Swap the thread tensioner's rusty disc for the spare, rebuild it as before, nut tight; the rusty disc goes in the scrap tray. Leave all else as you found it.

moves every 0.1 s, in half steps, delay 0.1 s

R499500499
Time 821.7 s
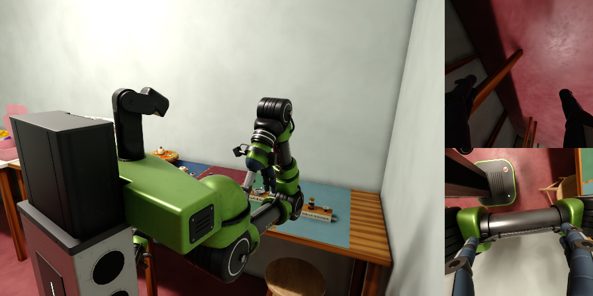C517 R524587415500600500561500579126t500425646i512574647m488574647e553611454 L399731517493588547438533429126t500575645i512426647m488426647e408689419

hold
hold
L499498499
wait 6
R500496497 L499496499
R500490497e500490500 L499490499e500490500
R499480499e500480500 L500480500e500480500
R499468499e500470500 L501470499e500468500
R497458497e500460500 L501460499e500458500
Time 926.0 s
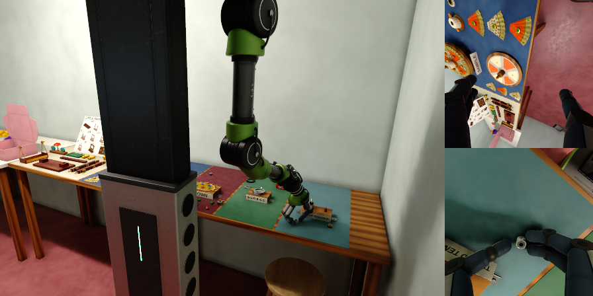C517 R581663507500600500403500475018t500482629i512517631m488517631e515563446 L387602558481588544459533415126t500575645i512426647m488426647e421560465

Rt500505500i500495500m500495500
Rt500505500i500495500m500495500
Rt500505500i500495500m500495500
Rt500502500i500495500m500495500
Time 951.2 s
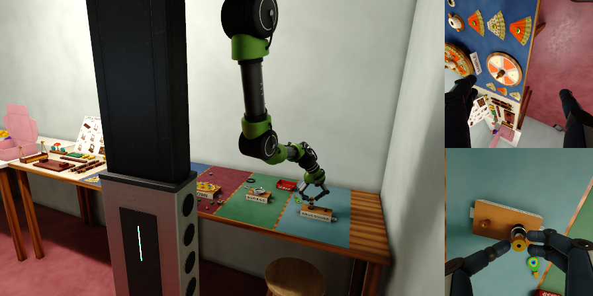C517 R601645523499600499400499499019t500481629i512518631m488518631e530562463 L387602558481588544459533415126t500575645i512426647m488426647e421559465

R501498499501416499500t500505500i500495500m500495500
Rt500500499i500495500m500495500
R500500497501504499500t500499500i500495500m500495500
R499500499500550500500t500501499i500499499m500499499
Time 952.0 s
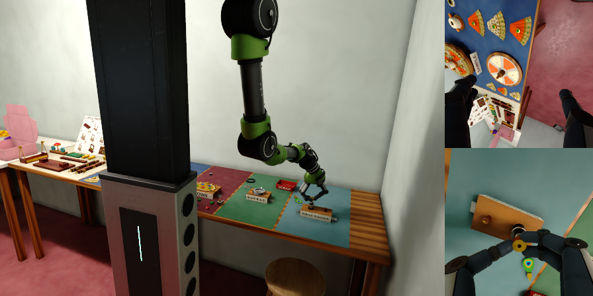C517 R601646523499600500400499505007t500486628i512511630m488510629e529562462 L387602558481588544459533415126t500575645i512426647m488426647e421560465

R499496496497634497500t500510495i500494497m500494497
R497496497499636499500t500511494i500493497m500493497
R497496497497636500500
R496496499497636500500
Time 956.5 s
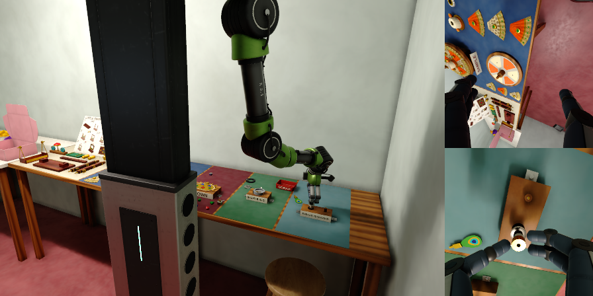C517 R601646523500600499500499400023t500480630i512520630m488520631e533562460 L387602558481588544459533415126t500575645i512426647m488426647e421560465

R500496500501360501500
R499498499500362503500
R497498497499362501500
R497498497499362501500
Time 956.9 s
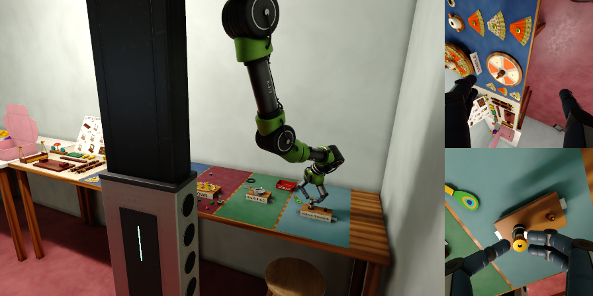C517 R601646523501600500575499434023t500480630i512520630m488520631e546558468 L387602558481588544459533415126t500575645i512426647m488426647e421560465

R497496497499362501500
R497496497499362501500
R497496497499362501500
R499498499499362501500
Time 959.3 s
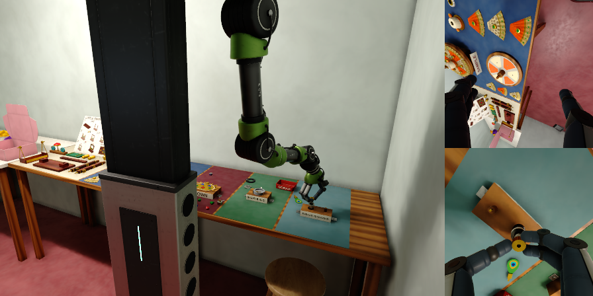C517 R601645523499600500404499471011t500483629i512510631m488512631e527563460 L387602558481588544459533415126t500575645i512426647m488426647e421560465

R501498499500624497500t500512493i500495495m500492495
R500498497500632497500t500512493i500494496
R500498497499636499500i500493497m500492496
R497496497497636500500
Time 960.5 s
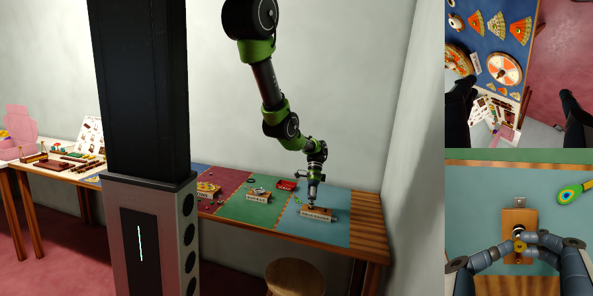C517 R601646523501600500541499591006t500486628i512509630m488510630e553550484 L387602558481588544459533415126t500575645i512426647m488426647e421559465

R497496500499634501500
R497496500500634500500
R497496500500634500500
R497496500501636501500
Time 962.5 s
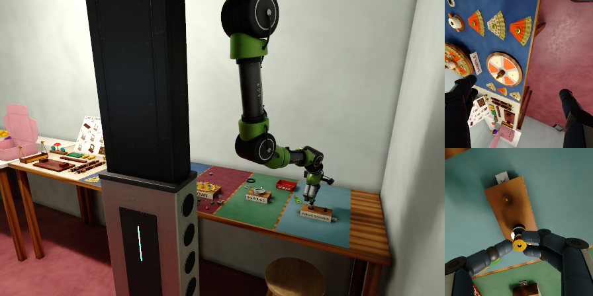C517 R601645523500600500437500422014t500482628i512513630m488514630e527563457 L387602558481588544459533415126t500575645i512426647m488426647e421560465

Rt500498501i500506500m500505500
Ri500502500
R499498499
R499498499500480500500
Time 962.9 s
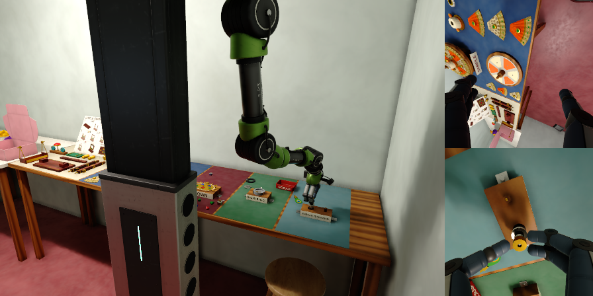C517 R601646523500600500438500422023t500479629i512520630m488520630e527563457 L387602558481588544459533415126t500575645i512426647m488426647e421560465

R499498499500446500500
R499498499500418500500
R499498499500394500500
R497500500501378501500
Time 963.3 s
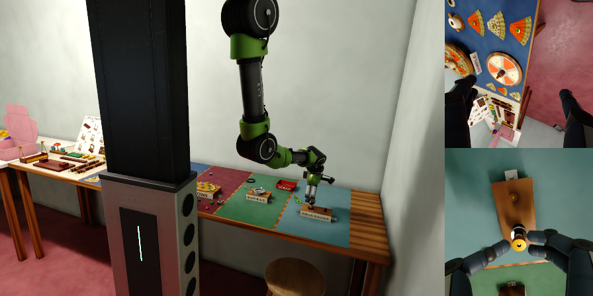C517 R601646523500600499466499406023t500479629i512519630m488520630e530563459 L387602558481588544459533415126t500575645i512426647m488426647e421560465

R500498500503368500500
R500498500503366500500
R500498500501366501500
R499498499501366501500
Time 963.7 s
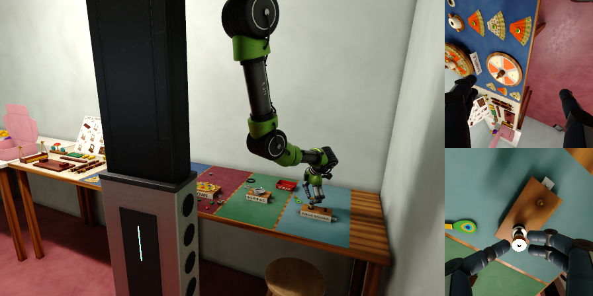C517 R601646523501600499533499406023t500479629i512519630m488520630e538561463 L387602558481588544459533415126t500575645i512426647m488426647e421560465

R499496499500364503500
R497496497499364501500
R497496497499364501500
R497498497499366501500
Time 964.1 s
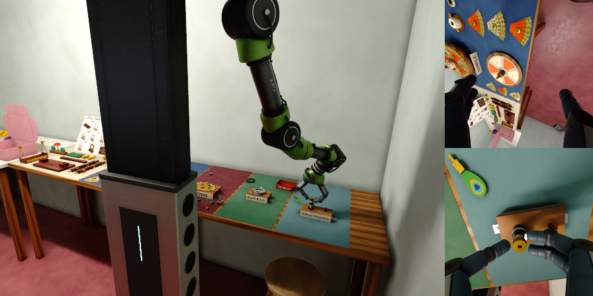C517 R601646523501600500592499460023t500479629i512519630m488520630e551555472 L387601558481588544459533415126t500575645i512426647m488426647e421559465

R497498497499366501500
R497498497499366501500
R497496497499366501500
R499496499499366501500
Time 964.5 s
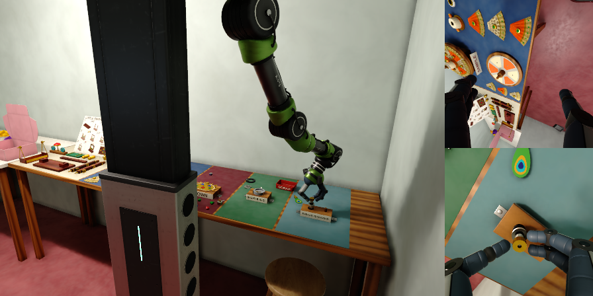C517 R601646523500600500587500549023t500479629i512519630m488520630e557549483 L387601558481588544459533415126t500575645i512426647m488426647e421559465

R499496499500366500500
R499498499499366499500
R497498497499366499500
R499498499499364499500
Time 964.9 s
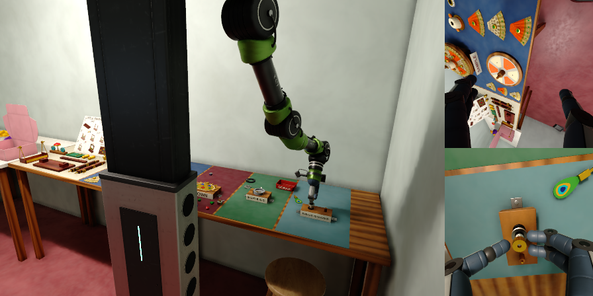C517 R601646523500600501524499597023t500479629i512519630m488520630e550552484 L387602558481588544459533415126t500575645i512426647m488426647e421559465

R500498497499364499500
R500500497499366499500
R500500497499366499500
R499500499500366500500
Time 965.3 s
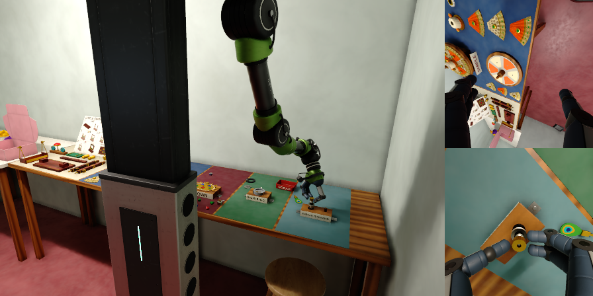C517 R601646523500600500454500589023t500479629i512519630m488520630e541557478 L387602558481588544459533415126t500575645i512426647m488426647e421559465

R499498499500366500500
R499498499501366499500t500503500i500497500m500497500
R499498499501370499500t500504500i500496500m500495500
R499498499501376499500t500504500i500496500
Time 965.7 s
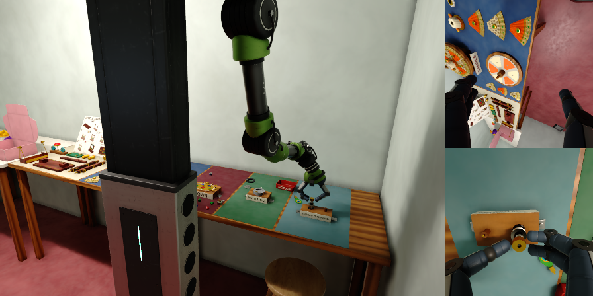C517 R601646523499600499404499528022t500480629i512519630m488519630e532561466 L387602558481588544459533415126t500575645i512426647m488426647e421559465

R501498499501406499500t500504500i500496500m500495500
R501498499503446497500t500499500i500496500m500495500
Rt500501500i500501500m500501500
Rt500505498i500497499m500497499
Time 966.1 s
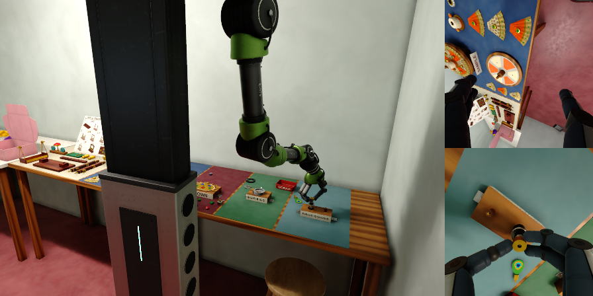C517 R601646523500600499405500468013t500484629i512514630m488514630e527563460 L387602558481588544459533415126t500575645i512426647m488426647e421560465

Rt500512493i500493496m500493496
Rt500516490i500488494m500488494
Rm500491495
Rm500491496
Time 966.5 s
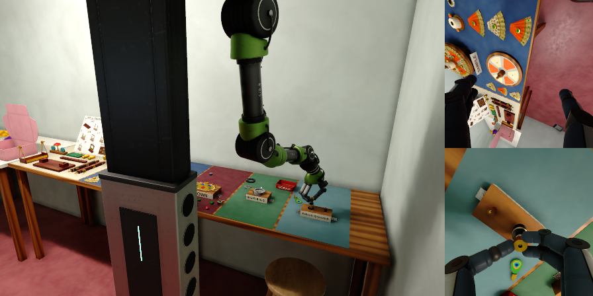C517 R601646523500600500406500466007t500487628i512512629m488511629e527563459 L387602559481588544459533415126t500575645i512426647m488426647e421560465

R497498497500526500500t500513492i500490496
R496498496500564500500
R496498496500598500500
R497498497499620499500
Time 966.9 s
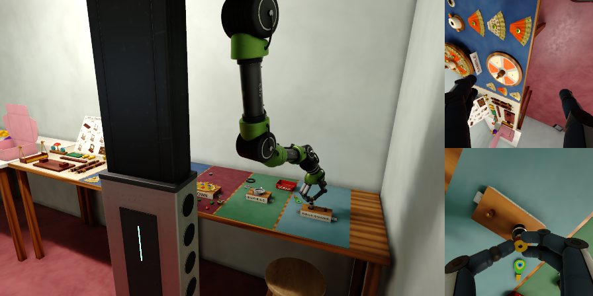C517 R601646523500600500402500480006t500487628i512511629m488510629e528563460 L387601558481588544459533415126t500575645i512426647m488426647e421559465

R497498497499632499500
R497498497499636499500
R497498497499636499500
R496498499499636499500
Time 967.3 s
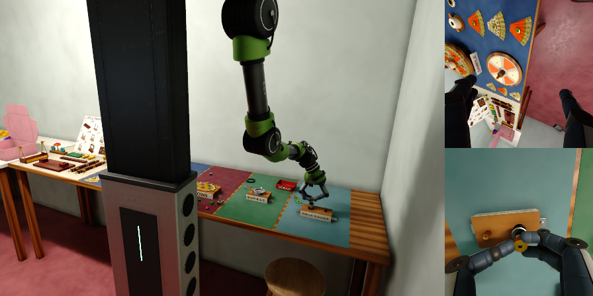C517 R601646523499600501414499552006t500487628i512511629m488510629e534560469 L387601558481588544459533415126t500575645i512426647m488426647e421559465

R496498499497636500500
R496498499497636500500
R496498499497636500500
R496498499497636500500
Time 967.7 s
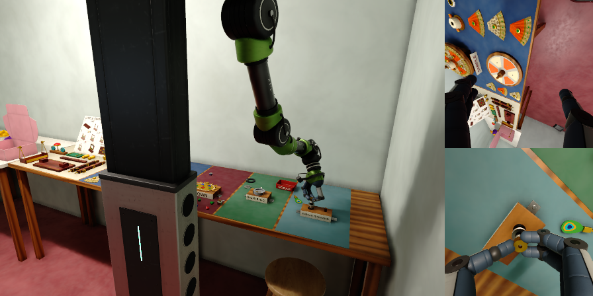C517 R601646522500600501489499599006t500487628i512511629m488510629e547553482 L387601558481588544459533415126t500575645i512426647m488426647e421559465

R497498500497638503500
R497498500497638503500
R497496500499636501500
R497498500499636501500
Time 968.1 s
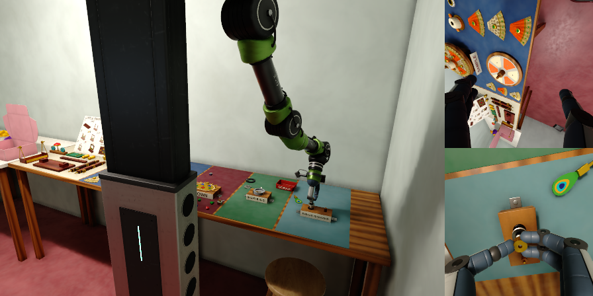C517 R601646522501600501557499582006t500487628i512511629m488510629e555549485 L387602558481588544459533415126t500575645i512426647m488426647e421559465

R499498501501636501500
R499498501501636501500
R499498501501636501500
R499498501500636503500
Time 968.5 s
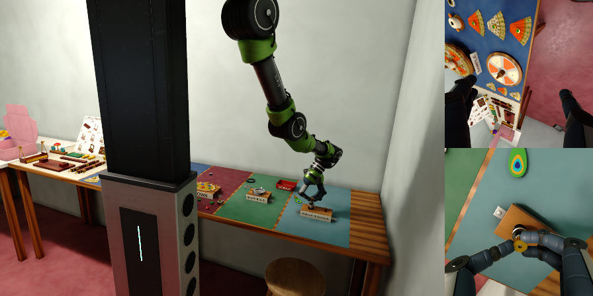C517 R601646523501600500600499504006t500487628i512511629m488510629e554553476 L387601558481588544459533415126t500575645i512426647m488426647e421559465

R499498501501638501500
R500498500501638501500
R500498500501636501500
R500498500501636501500
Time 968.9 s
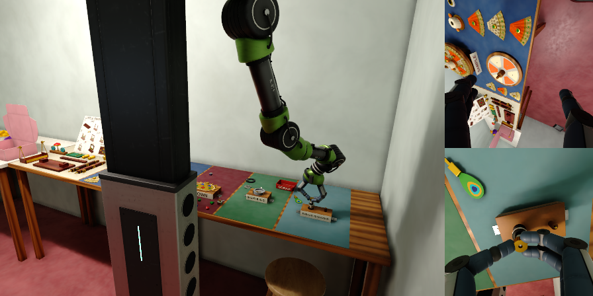C517 R601646523501600499578499437006t500487628i512511629m488510629e547557469 L387602558481588544459533415126t500575645i512426647m488426647e421560465

R501498499501636499500
R500498497501636499500
R500498497501630499500
R500498497501620499500
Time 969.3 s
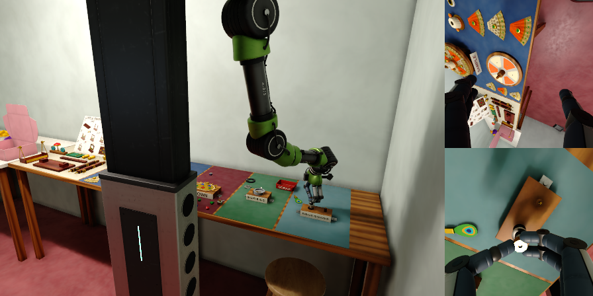C517 R601646523500600498507498400006t500487628i512510629m488511629e534562461 L387602558481588544459533415126t500575645i512426647m488426647e421560465

R499498496503610497500
R497498497503582497500i500491495m500490494
R499498499503546497500
hold
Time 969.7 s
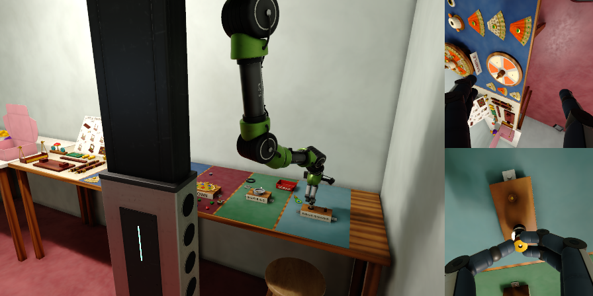C517 R601646523499600500441499419006t500487628i512510629m488511630e527563458 L387602559481588544459533415126t500575645i512426647m488426647e421559465

hold
R497498497499502499500
hold
hold
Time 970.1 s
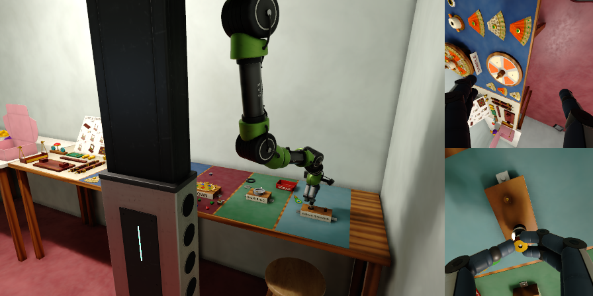C517 R601646523500600500438500422006t500487628i512510629m488511629e527563458 L387601558481588544459533415126t500575645i512426647m488426647e421559465

Rt500512493i500492495
Rt500506497i500496498m500495498
Rt500499500i500499500m500499500
Rt500499500i500502500m500501500
Rt500498500i500503500m500503500
Rt500497500i500504500m500504500
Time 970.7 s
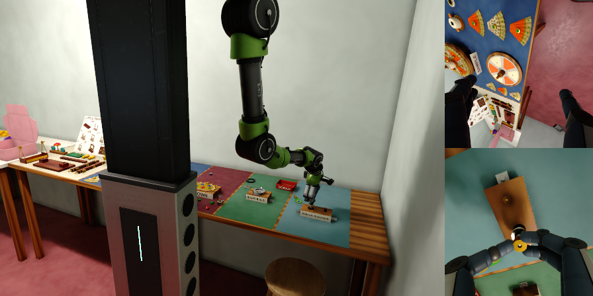C517 R601646523500600500438500422009t500485629i512511630m488512630e527563457 L387601558481588544459533415126t500575645i512426647m488426647e421559465

Rt500494500i500508500m500508500
Rt500493500i500509500
Rt500496501i500507501
Rt500499501i500503501m500502501
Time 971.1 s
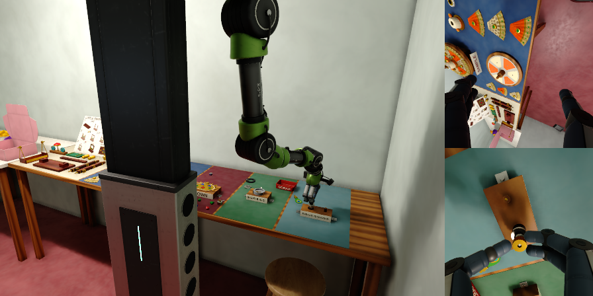C517 R601646523500600500437500422021t500480629i512518630m488518630e527563457 L387602558481588544459533415126t500575645i512426647m488426647e421560465

hold
R499490499
R499478499t500499500i500501500m500501500
R499458499t500491500i500508500m500509500
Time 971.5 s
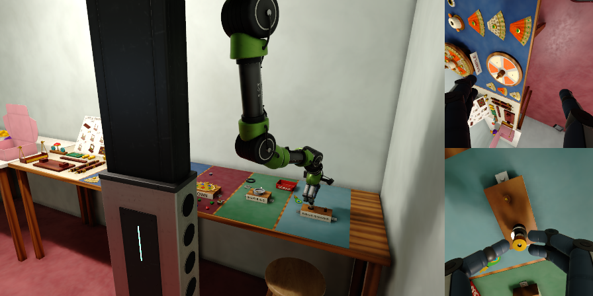C517 R601645523500600500437500422025t500479630i512521631m488520631e527563457 L387602558481588544459533415126t500575645i512426647m488426647e421560465

R499440499
R499424499i500507500
R499416499
R500424497
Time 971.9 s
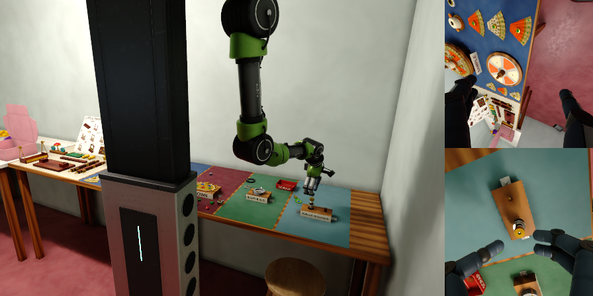C517 R601635523500600500437500422041t500470630i512528631m488529631e525563456 L387602558481588544459533415126t500575645i512426647m488426647e421560465

R500442497
R499464499
R499482499
hold
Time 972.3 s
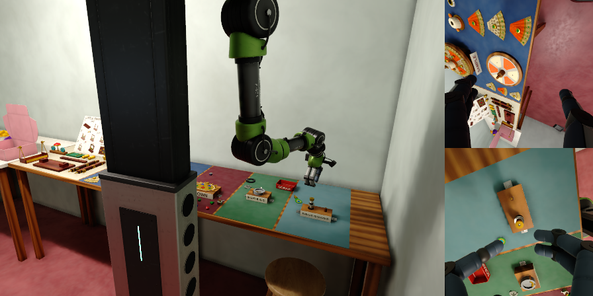C517 R601625523500600500437500422042t500470630i512529631m488529631e524563455 L387602558481588544459533415126t500575645i512426647m488426647e421560465

hold
hold
hold
hold
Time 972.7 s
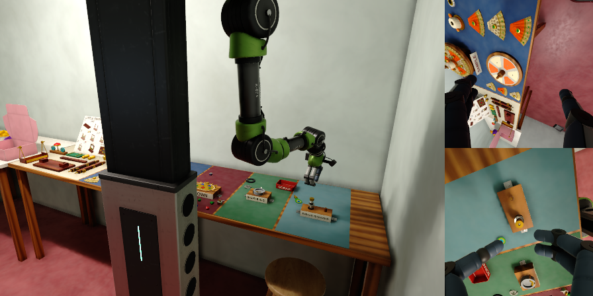C517 R601625523500600500437500422042t500470630i512529631m488529631e524563455 L387602558481588544459533415126t500575645i512426647m488426647e421560465

hold
hold
hold
hold
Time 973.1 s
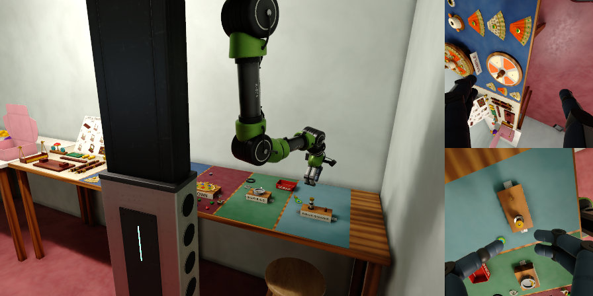C517 R601625523500600500437500422042t500470630i512529631m488529631e524563455 L387602558481588544459533415126t500575645i512426647m488426647e421560465

done
